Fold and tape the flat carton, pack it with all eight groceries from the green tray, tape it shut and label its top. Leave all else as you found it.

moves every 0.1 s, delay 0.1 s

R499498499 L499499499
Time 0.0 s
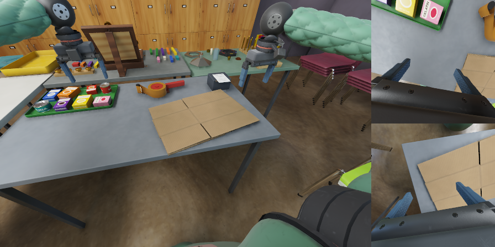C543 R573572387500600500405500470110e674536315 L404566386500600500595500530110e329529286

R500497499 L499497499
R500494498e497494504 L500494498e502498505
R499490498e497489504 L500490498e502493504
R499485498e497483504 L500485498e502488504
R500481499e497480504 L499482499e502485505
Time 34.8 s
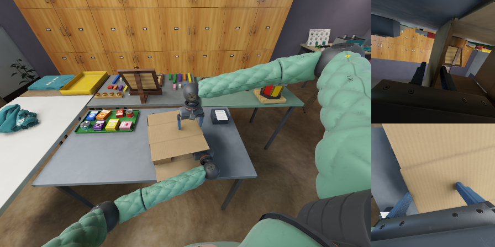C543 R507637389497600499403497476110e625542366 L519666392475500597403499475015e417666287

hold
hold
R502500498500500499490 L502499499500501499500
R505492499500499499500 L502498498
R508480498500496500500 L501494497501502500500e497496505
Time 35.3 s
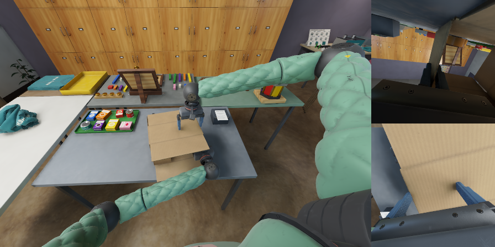C543 R508637388497600499403497476110e627541365 L519666392475500597403499475012e418666287

R511470497501493501500 L501488496501503502500e493494507
R514470495501488501500 L501480492503506505500e486491508
R516472494501484502500 L501476489505509509500e479488509
R517475493501483502500 L499478487507511512500e472485510
R517478493501482502500 L499483485507512513500e469483510
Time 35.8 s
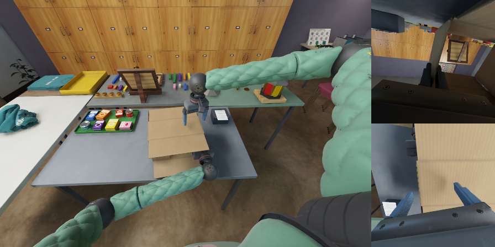C543 R515623387494600500410495456100e637537356 L520658388486493599401491485012e408661290

R517479494501482502500 L497487487508511514500e469481510
R517478494501482503500 L496489489508511515500e470480510
R517478493502482503500 L496490490508511515500e471479511
R517478493502483502500 L495490491509510514500e472477511
R517477493502483502500 L493492492509510514500e472475511
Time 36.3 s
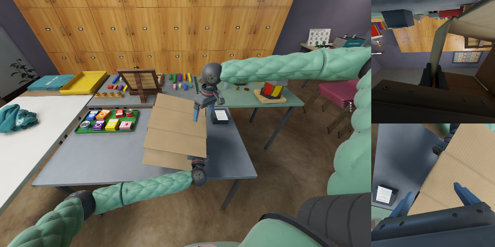C543 R525612384490599500430493429100e650536346 L518652382511478597406466503012e390650295

R517478493502482502500 L491494494509510515500e472474510
R517478493502482502500 L490495495509509515500e473475509
R517478493502482503500 L488495496509508515500e473473509
R517478493503482503500 L488494497509508515500e475471510
R517477494503483502500 L490494498509509515500
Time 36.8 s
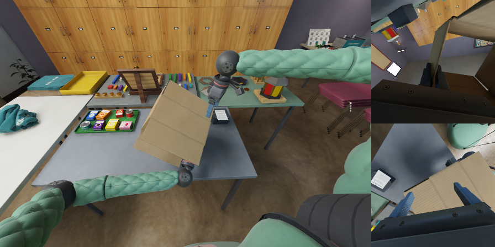C543 R534601381485599500458493409100e661538334 L514649379534469589420441510012e375636300

R517477494503482502500 L489496500510508516500
R517478493503482502500 L487497501510508515500
R516479493503484502500 L485499503510508515500e482470510
R515480493503485502500 L483501505510507515500e483467511
R510485495502489502500 L484502505510507515500
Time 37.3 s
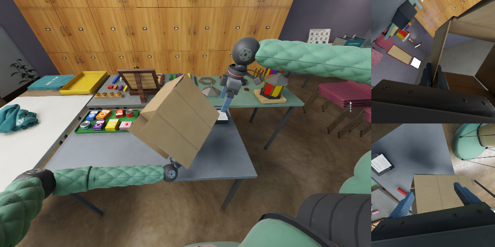C543 R544589378481598500489498401100e669541324 L507648381556467576442419508012e363619304

R507490496501492501500 L485503505511507515500
R503495498501496500500 L485504506511507515500
L485503507510507515500
R499498498 L484500509510507515500e494467513
L483500510511506515500e495465514
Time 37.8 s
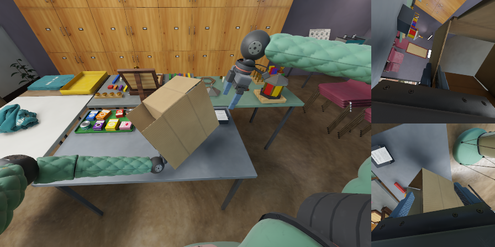C543 R546586377479598500499500400100e670541321 L499651384574472561467406496012e356603308

L484499510511506515500
L485498510510506515500
L487496509510507515500
L488495508511507514500
L487493510511507515500e505463515
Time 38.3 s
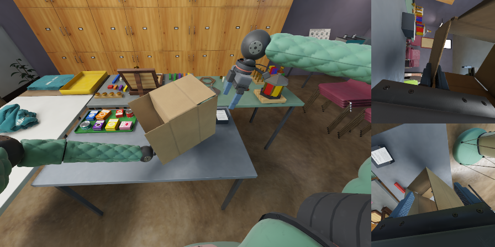C543 R546586377479598500499500400100e671541321 L492651390587484546493403478012e354585313

L487491511510506515500e507461516
L487489512510506514500
L488489512510507514500e506468511
Re497495504 L490488511510507515500e505473508
L491489509510506515500e508474509
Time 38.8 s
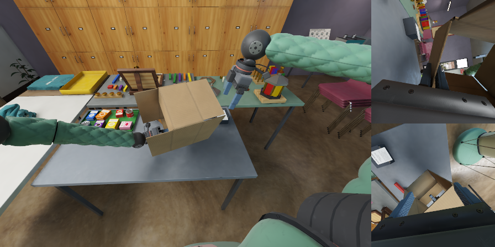C543 R547586377479598500499500400100e671541320 L485647397595501532515410458012e355565317

Re497498505 L492487508510507514500e506475508
L493486509510507514500e510472510
L494485510510507514500e516464513
L495481510509507514500e517462512
L496481509509508515500e516465510
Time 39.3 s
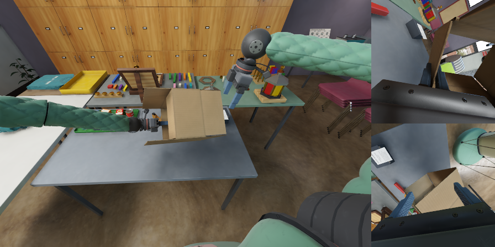C543 R547586377479598500499500400100e671541320 L482640402595522522531428439012e358546320

L496484507509507515500e519467511
L497481508509507515500e521465511
L499483506508508515500e524466511
L502482506508508514500e531461512
L503480507508508515500e534460512
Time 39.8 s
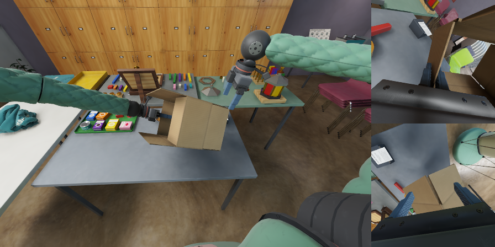C543 R547586377479598500499500400100e671541320 L480632407588546515539450422012e368526324

L504480506507508516500e534463510
L504481504507509516500e534466509
L505484502507509515500e535470509
L505485502506509515500e537473509
L507486502505508515500e539475508
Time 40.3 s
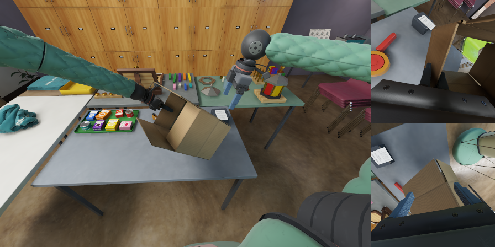C543 R546586376479598500499500400100e670541320 L483624410573568510536475410012e384504325

L509485502505508516500e539477507
L511485501504509516500e540479507
L512486501503509516500e541483508
L511489500503509516500e540488508
L510490499503508515500e537492507
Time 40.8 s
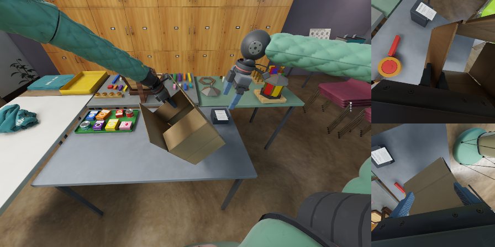C543 R546586376479598500499500400100e670541321 L488617412550586507525493404012e404489326

L505494499501505509500e523501507
Le509508507
hold
hold
hold
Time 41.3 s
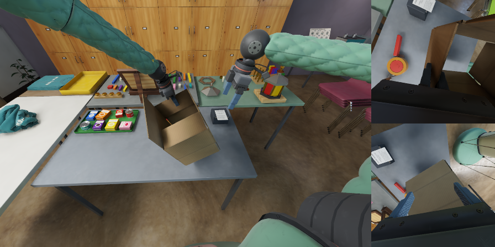C543 R546586376479598500499500400100e670540321 L490615412540591506520498402012e409487326

hold
L502497497499500500500
L502497497
R500498498
hold
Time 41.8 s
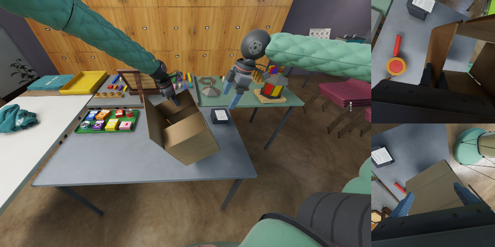C543 R546586376479598500499500400100e670540320 L491615412540592506520497402012e409486326

hold
hold
R499496498 L504496498500504507500e516506508
R499493497 L510495498500507514500e530504510
L515495498500508517500e537505511
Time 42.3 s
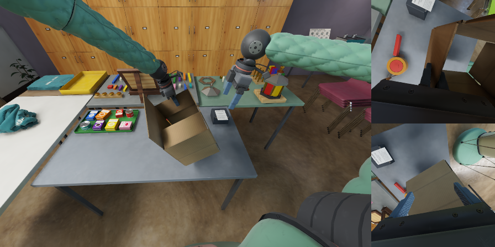C543 R546585376480598500499500400100e671540320 L492615412534594504516499401012e416485327

L515497498499509517500e535510512
L513498498498508517500e532514513
R497498499 L510500498498507515500e528517513
L506499498498505511500e521516511
L503499497499503506500e513515510
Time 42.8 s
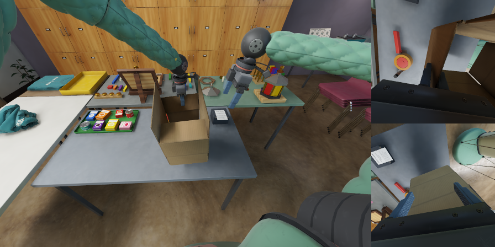C543 R545585376479598500499500400100e669540321 L499615411504600500501500400012e430486330

L501498498499501503500
hold
hold
hold
hold
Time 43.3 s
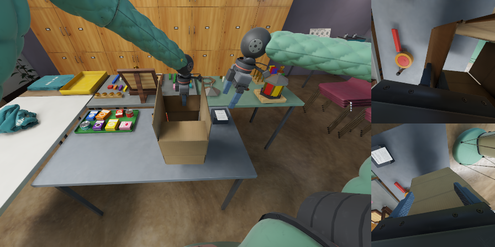C543 R546585376479598500499500400100e670540321 L499615411500600500499500400012e432487330

L499498498
R498498499 L498498498
L497498498
hold
hold
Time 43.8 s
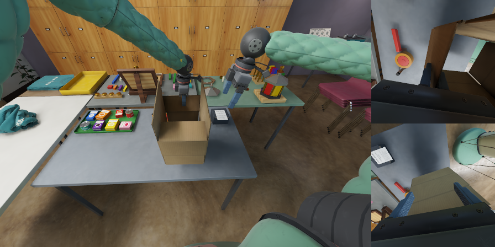C543 R545585376479598500499500400100e669540321 L499615411500600500499500400012e431487330

hold
hold
B503501497
B509504491
B516506484
B521508478
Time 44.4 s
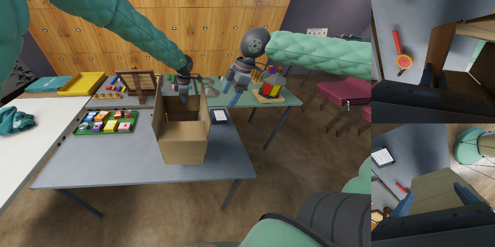C543 R545585377479598500499500400100e669540323 L499615412500600500499500400012e430487332

B526510474
B529512472
B530512470
B530512469
B529511471
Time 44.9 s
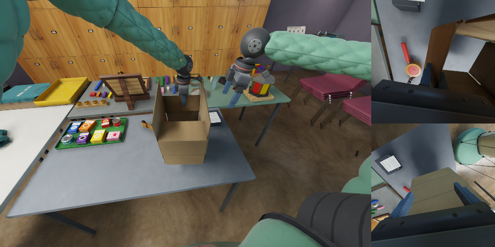C543 R545585376479598500499500400100e670540321 L499616411500600499499499400012e432487330

R500498497 B527510473
B522508478
B516506484
B511504489
hold
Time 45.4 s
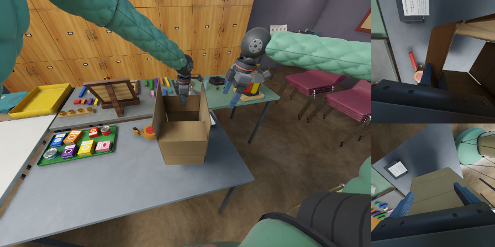C543 R546585376479598500499500400100e670540320 L499615411500600499499499400012e432487329

hold
R500499497 L499499497
R499504499 L499507498e497522512
R498512500 L499520500e490534517
R498520500 L498537500e482550523
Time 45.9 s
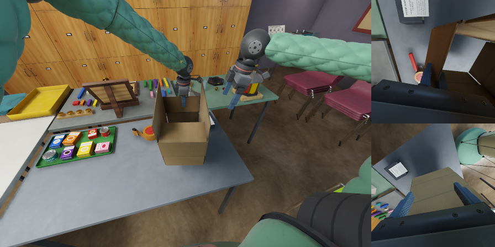C543 R545587376479598500499500400100e669541322 L499619412500600500499500400012e428491333

R499527499 L498548498e478560524
R499530498 L499547496e485557521
R500532497 L499541495e490552517
R501530496 L500527496500500500500e495541513
R500527495 L500517497
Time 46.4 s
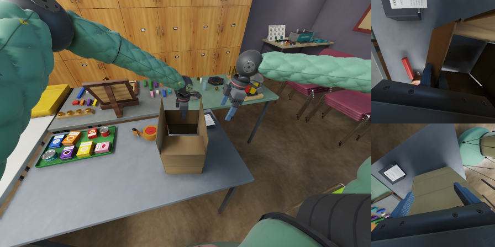C543 R546604375479598500499500400100e670544320 L499642410500600499499499400012e420514340

R500521497 L500509499
R499515498 L500505499
R499507499 L499501499
L499500499501500500500
hold
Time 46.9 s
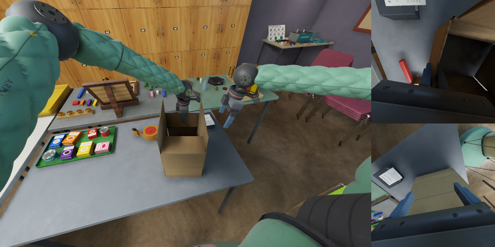C543 R546612375479598500499500400100e670546321 L499646410500600499499499400011e420516341

L499498498
L499498498501500500540
L499498498501500500540
L499498496501500500540
L499498492500500500540
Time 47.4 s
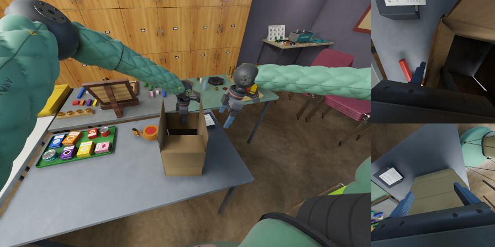C543 R546612375479598500499500400100e670546321 L499646410500600500499500400057e420516341

L499499487500500500540
L500499485501500500533
L500499484
L500498483
L500498484
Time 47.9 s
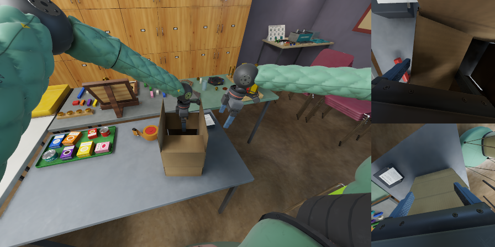C543 R546612375479598500499500400100e670546321 L499646402500600500499500400110e420512340

L499498487
L499498489
L499496492
L499493497
L500484499
